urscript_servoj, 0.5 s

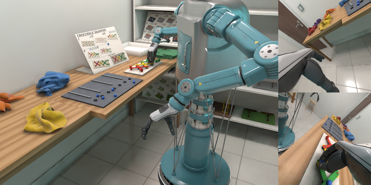R joints -47 40 53 99 98 -75 -81, 191 -535 46, 0 -2 -100, 72 69 -1, 7, tips 15 36 125, 24 58 125, 6 59 125. L joints -41 75 9 124 23 -38 56, 348 400 27, 0 0 -100, -100 0 0, 96, tips 15 12 123, 21 -106 124, 4 -106 125. Torso joints 309. Base. Camera 540 1181 569, -13 -90 -41, -99 14 0
servoj([-0.8161, 0.7054, 0.9238, 1.7211, 1.7060, -1.3056, -1.4216]) # right
rq_move(237) # right
set_thumb([0.015, 0.036, 0.125]) # right
set_index([0.024, 0.058, 0.125]) # right
set_middle([0.006, 0.059, 0.125]) # right
servoj([-0.7091, 1.3025, 0.1497, 2.1654, 0.3958, -0.6582, 0.9778]) # left
rq_move(0) # left
set_thumb([0.015, 0.012, 0.123]) # left
set_index([0.021, -0.106, 0.124]) # left
set_middle([0.004, -0.106, 0.125]) # left
set_torso([0.309])
set_base([0.000, 0.000, 0.0000])

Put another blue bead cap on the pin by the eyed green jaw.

rq_move(232) # right
set_thumb([0.015, 0.035, 0.125]) # right
set_index([0.024, 0.059, 0.125]) # right
set_middle([0.006, 0.060, 0.125]) # right
set_base([0.000, 0.000, -0.0001])
